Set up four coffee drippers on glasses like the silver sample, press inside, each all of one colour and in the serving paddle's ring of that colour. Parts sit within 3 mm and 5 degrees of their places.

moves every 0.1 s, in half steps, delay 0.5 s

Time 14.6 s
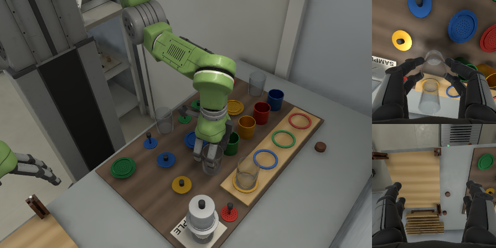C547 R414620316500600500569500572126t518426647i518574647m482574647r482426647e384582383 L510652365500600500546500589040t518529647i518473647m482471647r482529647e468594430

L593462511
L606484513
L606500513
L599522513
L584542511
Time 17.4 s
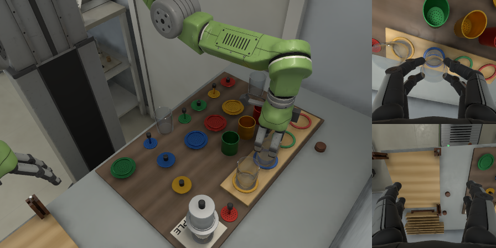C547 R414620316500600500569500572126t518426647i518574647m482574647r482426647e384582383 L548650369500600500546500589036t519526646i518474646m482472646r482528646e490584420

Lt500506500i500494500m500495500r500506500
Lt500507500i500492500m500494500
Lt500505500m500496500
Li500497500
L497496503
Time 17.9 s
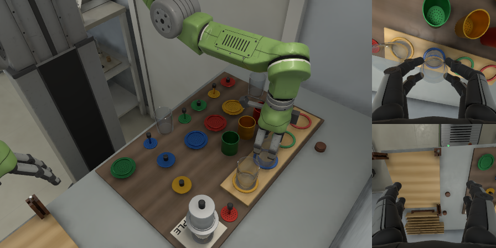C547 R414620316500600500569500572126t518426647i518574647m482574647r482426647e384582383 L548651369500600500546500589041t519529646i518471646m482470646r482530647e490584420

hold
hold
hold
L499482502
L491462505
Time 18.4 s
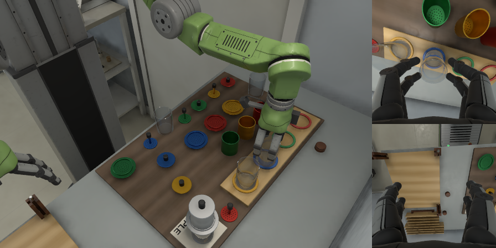C547 R414620316500600500569500572126t518426647i518574647m482574647r482426647e384582383 L548651369500600500546500589055t519535646i518464646m482465646r482535647e490584420

L469448515
L442448529
L418466540
L403488547
L398502550
L397508548
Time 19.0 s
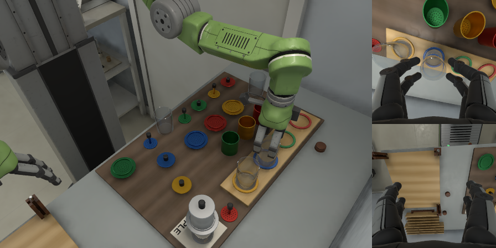C547 R414620316500600500569500572126t518426647i518574647m482574647r482426647e384582383 L547647370500600500546500589055t519535646i518464646m482465646r482535646e489584421

L397510548
L395510549e426508569
L396512551
L396512551
L398510550
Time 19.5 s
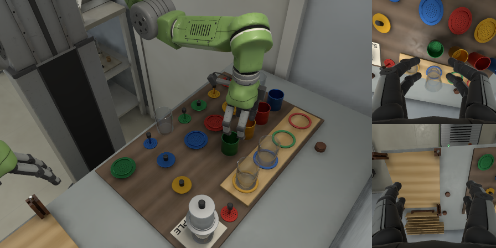C547 R414620316500600500569500572126t518426647i518574647m482574647r482426647e384582383 L529640378501600499546500589055t519535646i518464646m482465646r482535646e472592433

L400510550
L407512546
L420514540
L441514527
L464514519
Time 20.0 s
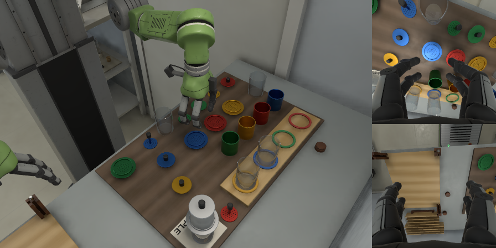C547 R414621316500600500569500572126t518426647i518574647m482574647r482426647e384582383 L500643392501600500546500589055t519535646i518464646m482465646r482535646e453595453

L484510509
hold
hold
hold
hold
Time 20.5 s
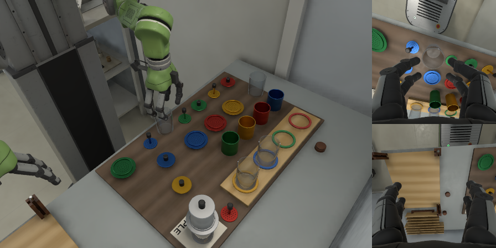C547 R414620316500600500569500572126t518426647i518574647m482574647r482426647e384582383 L478646403501600500546500589055t519535646i518464646m482465646r482535646e444593472

hold
L500500500
hold
hold
L500500500
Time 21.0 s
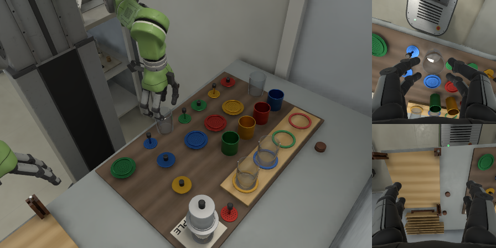C547 R414620316500600500569500572126t518426647i518574647m482574647r482426647e384582383 L476647404500600500546500589055t519535646i518464646m482465646r482535646e444593474

hold
L500504500
L500522500
L499540498t500498500i500503500m500502500r500497500
L498536501t500492500i500508500m500508500r500492500
L499520502t500495500i500505500m500504500r500496500
L500508500t500496500i500507499m500507499r500493499
Lt500492498i500513497m500513497r500487497
Lt500486496i500520494m500521494r500479494
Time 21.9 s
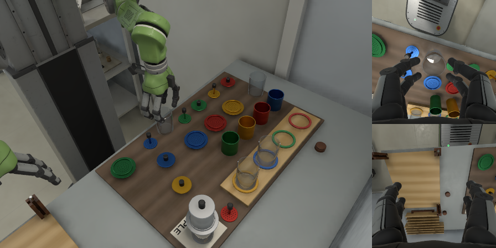C547 R414620316500600500569500572126t518426647i518574647m482574647r482426647e384582383 L476650404500600500546500589055t519535646i518464646m482465646r482535646e444593473

Lm500519495
L501496502i500517495
L501480502t499488497
L501462502
L510438499
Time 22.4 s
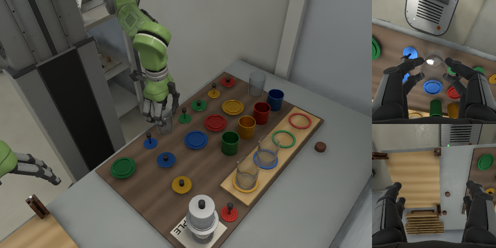C547 R414620316500600500569500572126t518426647i518574647m482574647r482426647e384582383 L476655403500600500546500589040t519528646i518473646m482472646r482527646e444594473

L524424495
L555432488
L583456484
L601478481
L605492482
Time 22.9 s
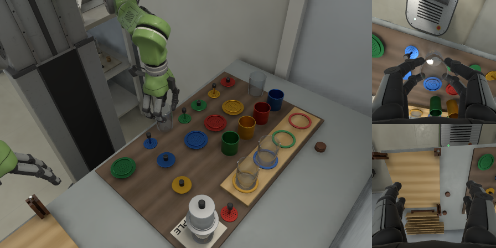C547 R414620316500600500569500572126t518426647i518574647m482574647r482426647e384582383 L476649404500600500546500589038t519528646i518473645m482473646r482527646e444593473

L607498482
L607498482
L605498482
L603498483
L605498482
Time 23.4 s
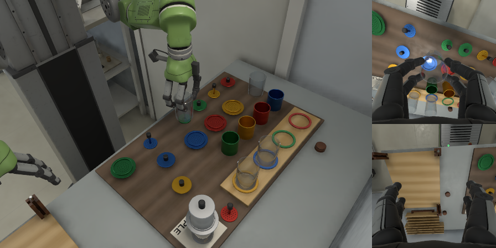C547 R414620316500600500569500572126t518426647i518574647m482574647r482426647e384582383 L495637400499600500546501589038t519528646i518473645m482473646r482527646e447593460

L605498480
L605498480
L605500480
L603504481
L601508481
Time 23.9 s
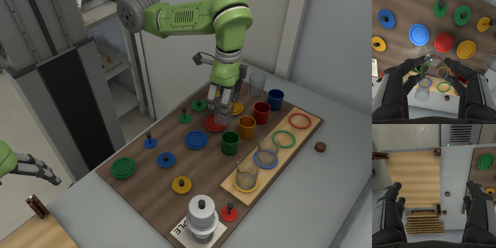C547 R414620316500600500569500572126t518426647i518574647m482574647r482426647e384582383 L523637395499600500546500589038t519528646i518473645m482473646r482527646e464592444

L589522483
L571534486
L541536492
L515530496
L501518498
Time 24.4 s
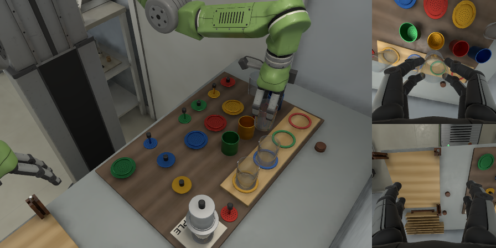C547 R414620316500600500569500572126t518426647i518574647m482574647r482426647e384582383 L551638389499600500546500589038t519528646i518473645m482473646r482527646e485586432

L498504499
hold
hold
hold
L498508501
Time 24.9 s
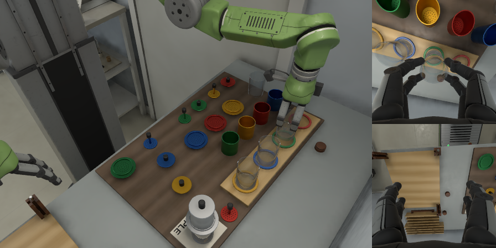C547 R414620316500600500569500572126t518426647i518574647m482574647r482426647e384582383 L564647387499600500546500589038t519528646i518473645m482473646r482527646e498580426

L498516501
L496520501
L498516499t500491498i500513497m500513497r500486496
L496512501t500497499i500504499m500505499r500495499
L498504501t500501500i500499500m500499500r500501500
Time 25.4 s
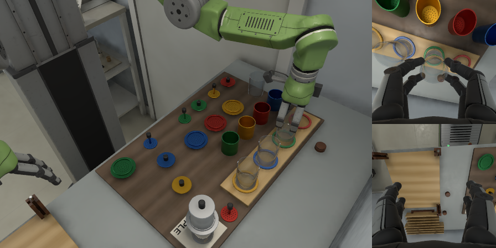C547 R414620316500600500569500572126t518426647i518574647m482574647r482426647e384582383 L564647387500600500546500589038t519528646i518473645m482473646r482527646e498581426

Lt500501500i500499500m500499500
Lt500502500i500499500m500498500r500502500
Lt500502500i500498500m500498500r500502500
Lt500505500i500495500m500495500r500506500
Lt500505500i500494500m500495500r500507500
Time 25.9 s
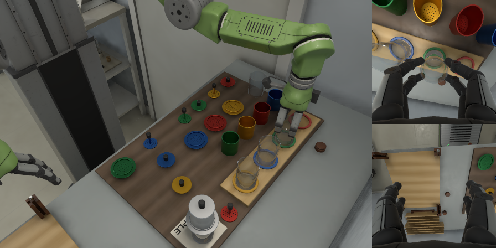C547 R414620316500600500569500572126t518426647i518574647m482574647r482426647e384582383 L564651387500600500546500589040t519528646i518473645m482473646r482527646e498581426

Li500495501r500505501
Lt500502501m500497501
hold
hold
L499482502
L499460502
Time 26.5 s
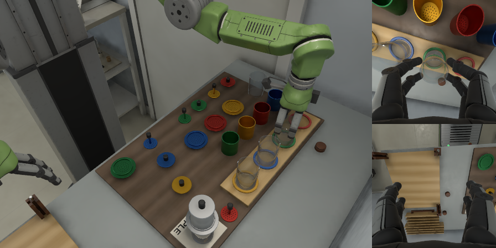C547 R414620316500600500569500572126t518426647i518574647m482574647r482426647e384582383 L564652386500600500546500589050t519533646i518468646m482468646r482533646e498581426

L497438511
L491428527
L486444560
L482474589
L477500602
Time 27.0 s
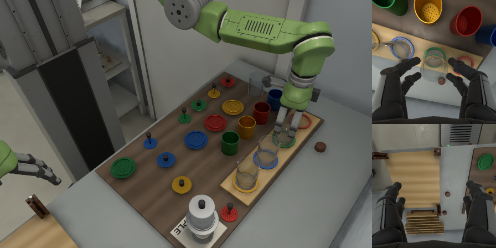C547 R414620316500600500569500572126t518426647i518574647m482574647r482426647e384582383 L564649387500600500546500589055t519535647i518465647m482465647r482535647e498581426

L478514604
L478520604
L477520602
L479520602
L479522600
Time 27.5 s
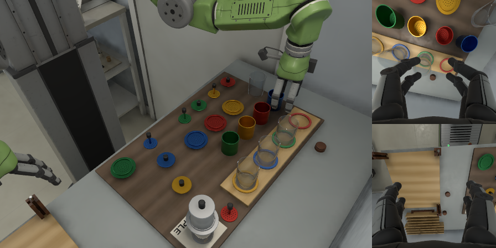C547 R414620316500600500569500572126t518426647i518574647m482574647r482426647e384582383 L561637400500600499546500589055t519535647i518465647m482465647r482535647e493583432

L479522593
L482522580
L488520558
L491516534
L494510516
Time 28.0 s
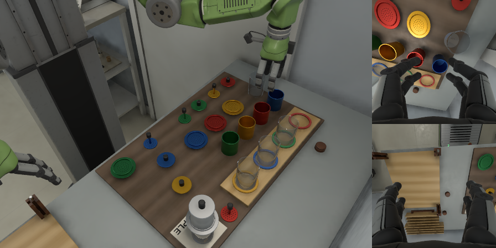C547 R414620316500600500569500572126t518426647i518574647m482574647r482426647e384582383 L556642427500600499546501589055t519535647i518465647m482465647r482535647e483589444

hold
hold
hold
hold
hold
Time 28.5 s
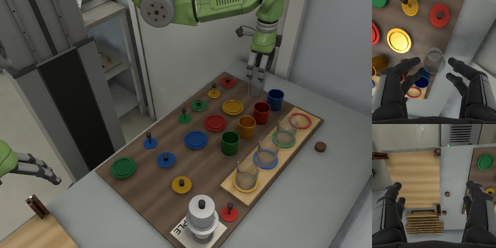C547 R414620316500600500569500572126t518426647i518574647m482574647r482426647e384582383 L553647443500600499546501589055t519535647i518465647m482465647r482535647e477592450

L496496501
hold
L498498501
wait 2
L498520501
L498540501t500497500i500503500m500503500r500497500
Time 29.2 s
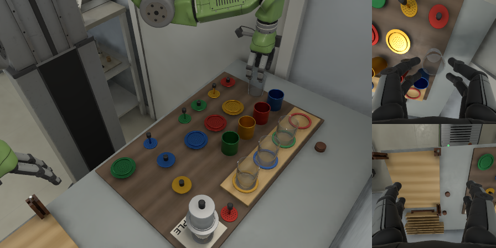C547 R414620316500600500569500572126t518426647i518574647m482574647r482426647e384582383 L553648443500600500546500589055t519535647i518465647m482465647r482535647e476592450

L498536501t500491500i500508500m500509500r500491500
L500520500t500498500i500502500m500502500r500497500
Lt500493498i500509498m500510498r500490498
L498502501t500496500i500503500m500503500r500496500
Li500505500m500505500r500495500
Lt500499500i500502500m500502500r500497500
